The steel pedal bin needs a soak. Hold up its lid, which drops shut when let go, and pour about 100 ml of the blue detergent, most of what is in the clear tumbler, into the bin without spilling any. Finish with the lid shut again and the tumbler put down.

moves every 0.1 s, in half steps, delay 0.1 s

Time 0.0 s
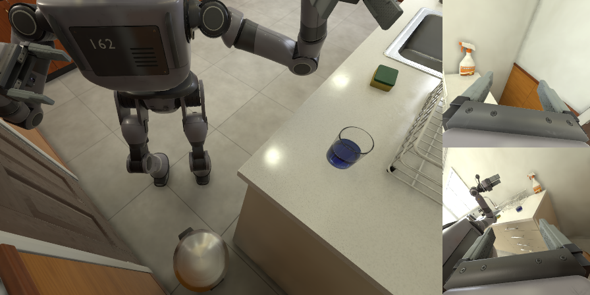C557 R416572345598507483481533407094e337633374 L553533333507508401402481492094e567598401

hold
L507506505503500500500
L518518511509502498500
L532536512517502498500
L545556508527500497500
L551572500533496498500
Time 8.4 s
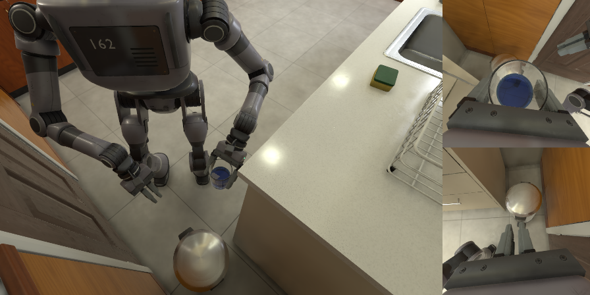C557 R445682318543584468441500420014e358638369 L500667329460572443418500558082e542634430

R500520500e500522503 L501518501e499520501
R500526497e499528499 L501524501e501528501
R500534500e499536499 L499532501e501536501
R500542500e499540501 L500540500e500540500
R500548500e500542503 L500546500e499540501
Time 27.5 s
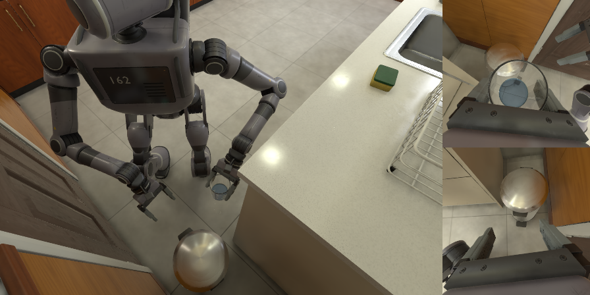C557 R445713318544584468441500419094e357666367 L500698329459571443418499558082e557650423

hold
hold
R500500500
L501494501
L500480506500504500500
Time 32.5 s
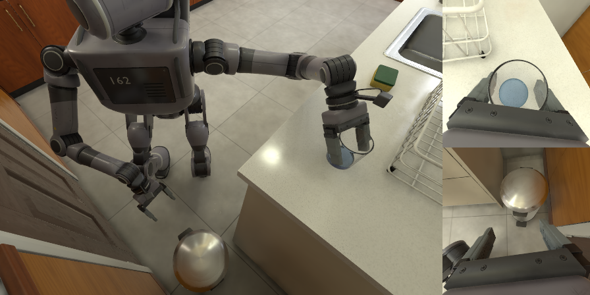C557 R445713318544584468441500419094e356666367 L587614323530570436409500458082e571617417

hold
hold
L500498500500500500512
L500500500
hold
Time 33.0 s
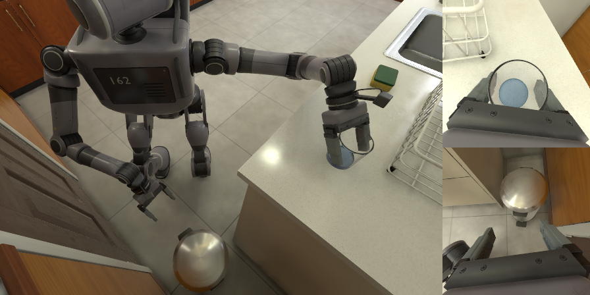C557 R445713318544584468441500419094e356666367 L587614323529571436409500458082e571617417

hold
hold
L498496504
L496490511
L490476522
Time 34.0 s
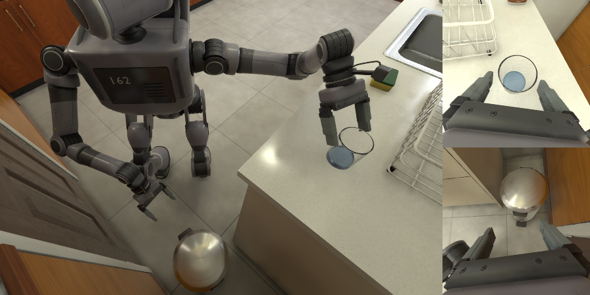C557 R445713318544584468441500419094e356666367 L583602332530570435409500459094e571616417

L485456535
L489470523
L494484511
L498494504
hold
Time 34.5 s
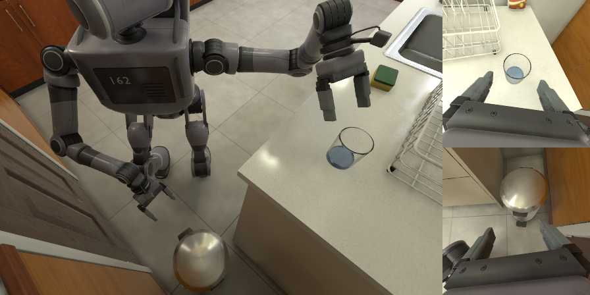C557 R445713318544584468441500419094e356666367 L579592341530571436409501459094e571612417

hold
hold
hold
hold
hold
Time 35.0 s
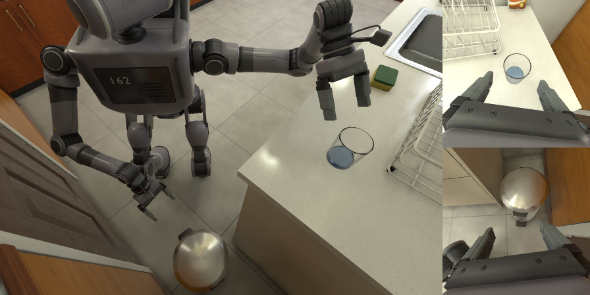C557 R445713318544584468441500419094e356666367 L579592341530571436409501459094e571612417

hold
hold
hold
hold
hold
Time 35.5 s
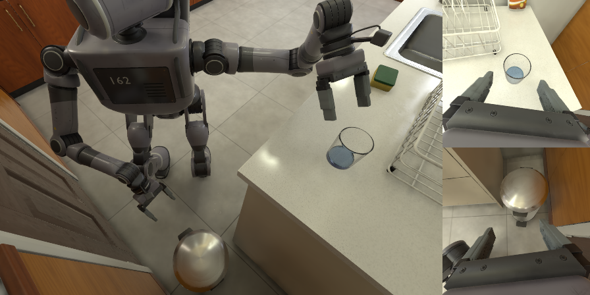C557 R445713318544584468441500419094e356666367 L579592341530571436409501459094e571612417

hold
hold
hold
hold
hold
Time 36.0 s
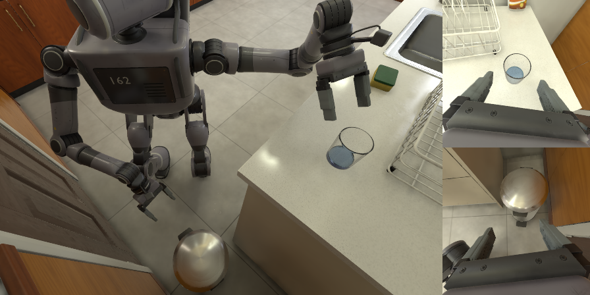C557 R445713318544584468441500419094e356666367 L579592341530571436409501459094e571612417

done
